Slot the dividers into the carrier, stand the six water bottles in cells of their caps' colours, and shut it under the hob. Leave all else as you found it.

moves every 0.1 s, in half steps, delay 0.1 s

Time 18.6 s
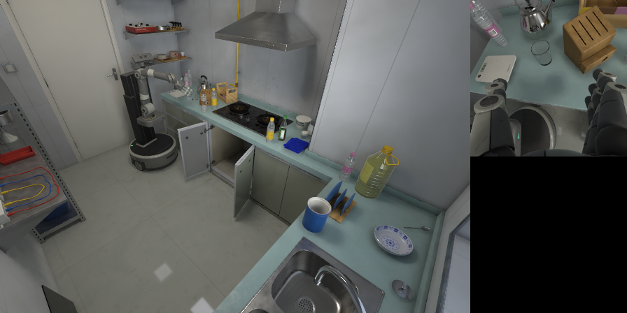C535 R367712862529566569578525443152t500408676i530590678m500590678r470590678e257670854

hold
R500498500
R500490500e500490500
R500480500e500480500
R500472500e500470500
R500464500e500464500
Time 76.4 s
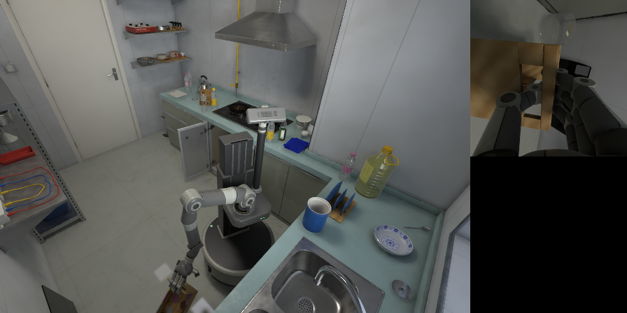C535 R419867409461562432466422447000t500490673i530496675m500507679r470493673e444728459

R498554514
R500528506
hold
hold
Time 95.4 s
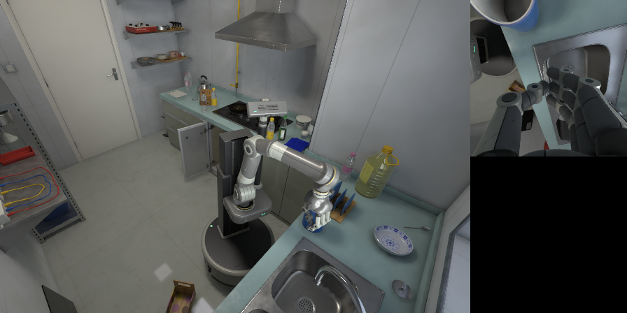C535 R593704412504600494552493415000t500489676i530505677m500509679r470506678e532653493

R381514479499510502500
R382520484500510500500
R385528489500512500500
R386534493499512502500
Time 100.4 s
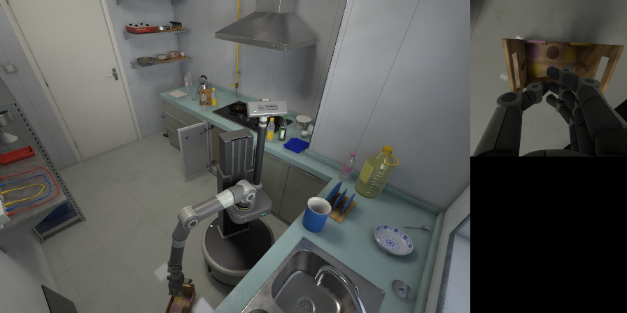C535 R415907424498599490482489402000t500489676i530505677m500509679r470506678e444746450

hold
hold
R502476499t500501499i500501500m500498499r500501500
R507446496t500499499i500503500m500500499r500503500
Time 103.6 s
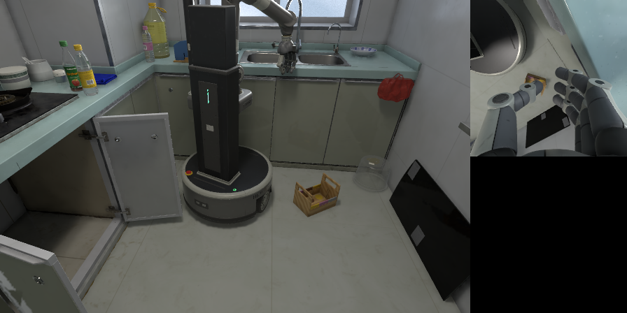C532 R573598680507600506570491571021t500477675i530521678m500521678r470520678e492497622

R442414571501488502500
R437418572501488502500
R433420570498488501500
R429426571498488501500
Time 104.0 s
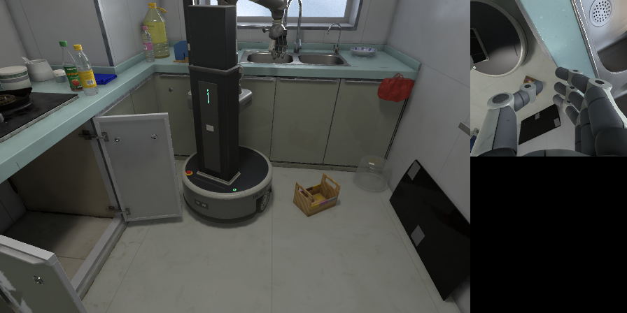C532 R559579695506600506563492577021t500477675i530521678m500521678r470520678e488497620

R423430571500488503500
R419436569500488503500
R416440568501488502500
R412444566501488502500
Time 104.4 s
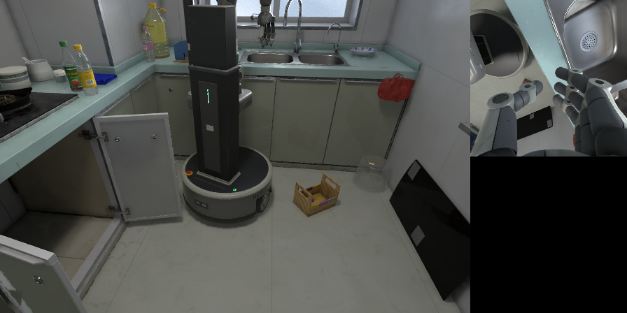C532 R541564711505600506556492582021t500477675i530521678m500521678r470520678e488497621

R408450565498488501500
R404456563498488501500
R400460561501488502500
R398464558501488502500
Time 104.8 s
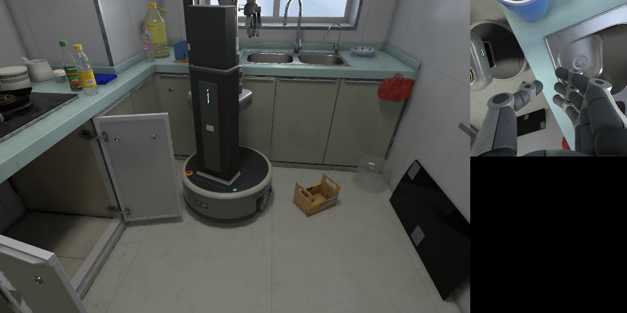C532 R522555723504600506549493587021t500477675i530521678m500521678r470520678e490497625

R396470556501488502500
R394476556500488503500
R391482553498488501500
R390488554500488500500
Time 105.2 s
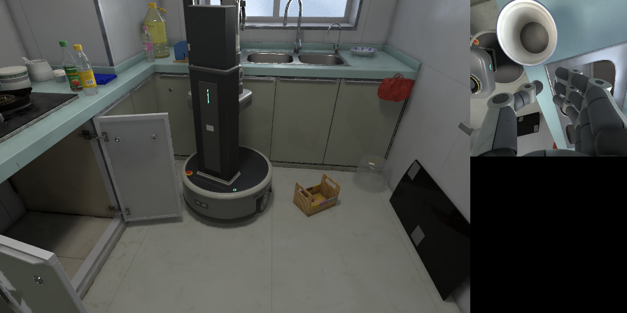C532 R499548735503600506541493591021t500477675i530521678m500521678r470520678e492497633

R388492552501488502500
R389498549501488502500
R389504549501488502500
R385508547501488502500
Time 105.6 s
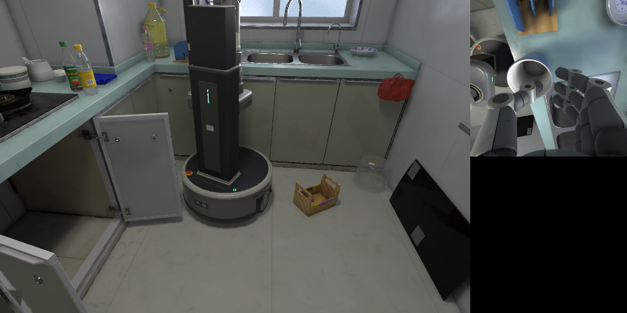C532 R470547748503600506531494595021t500477675i530521678m500521678r470520678e492501651

R387512543501488502500
R385518542501490502500
R386524539500490503500
R389530537498490501500
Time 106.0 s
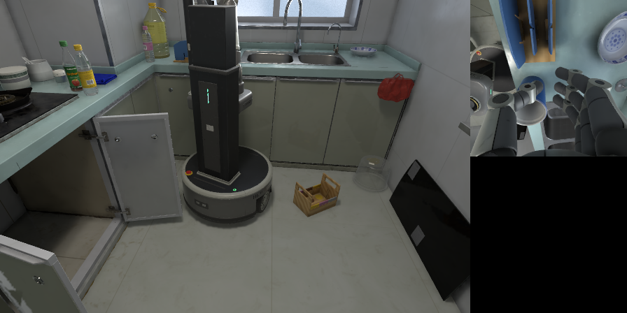C532 R447550756502600505525494597021t500477675i530521678m500521678r470520678e488505664

R397538530501490502500
R409544526501492502500
R440542517501494502500
R467538510
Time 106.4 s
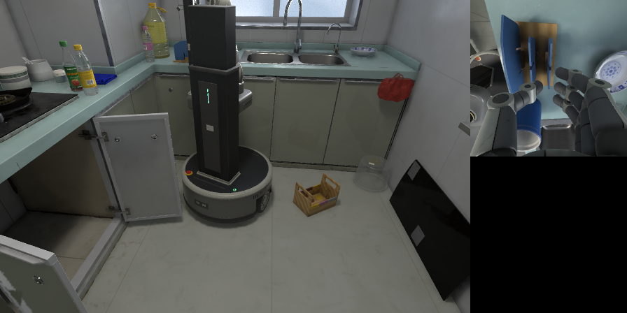C532 R424561763502600505518495598021t500477675i530521678m500521678r470520678e476516680

R488520504
hold
R502500499
hold
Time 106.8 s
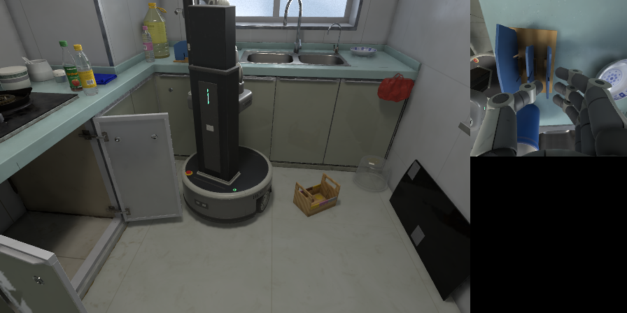C532 R422563763501600505517495598021t500477675i530521678m500521678r470520678e476516680

R502502499
R502522503
R505540503
R505546503
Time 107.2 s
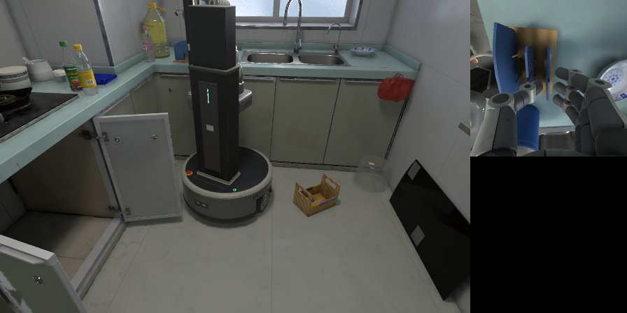C532 R423567764501600505517495598021t500477675i530521678m500521678r470520678e476516680

R504540502
R501536502
R501532502
R500518500
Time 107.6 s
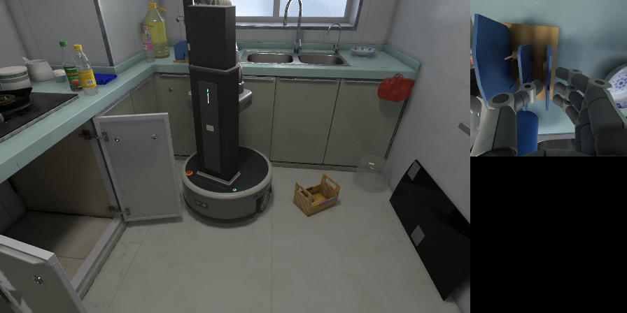C532 R423576764501600505517495598021t500477675i530521678m500521678r470520678e478515680

hold
hold
Rt500503500i500496500m500496500r500496500
Rt500504500i500495500r500495500
Ri500495500m500495500r500495500
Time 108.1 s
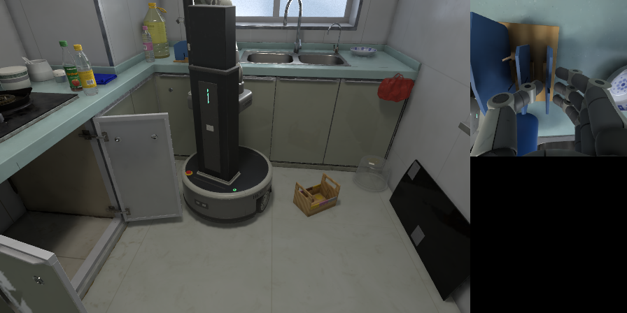C532 R423577764501600505517495598020t500477675i530520678m500520678r470520678e479515680

Rt500504500i500495500m500495500r500495500
Rt500504500i500495500m500495500r500495500
Ri500495500m500495500r500495500
Rt500504501i500495500m500495500r500495500
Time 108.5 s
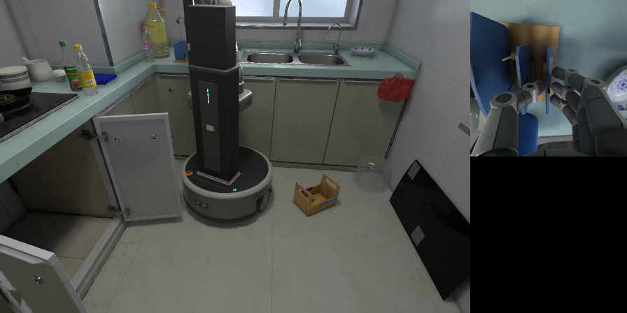C532 R423577764501600505517495598009t500482675i530514678m500514678r470513678e479515680

Rt500504501i500495500m500495500r500495500
Rt500499500i500499500m500498500r500499500
Rt500508496i500496498m500497498r500495498
Rt500518491i500491495m500492496r500491495
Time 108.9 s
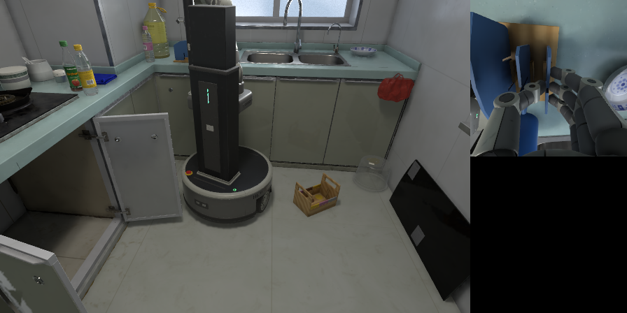C532 R423577764501600505517495598002t500484677i530510679m500510678r470510679e479515680

Rt500524487i500488494m500489495r500487494
R502498499
R502484499i500488495
R500468500t500522489
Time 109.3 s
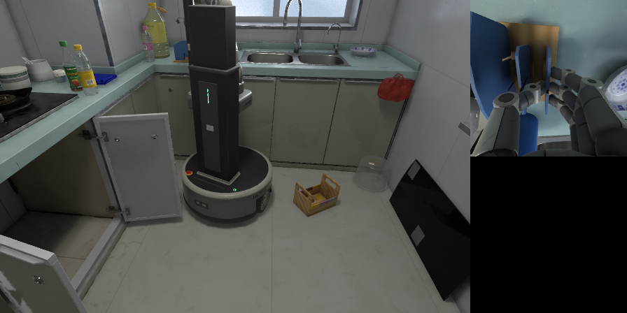C532 R423577764501600505517495598000t500486675i530509677m500508677r470508678e479515679

R499460498
R502460499
R516458500
R525460503
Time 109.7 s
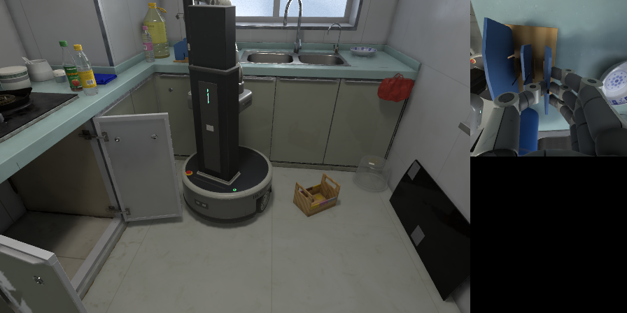C532 R423569764501600505517495598000t500487675i530509677m500508677r470508678e478515679

R520474502500502500500
hold
hold
hold
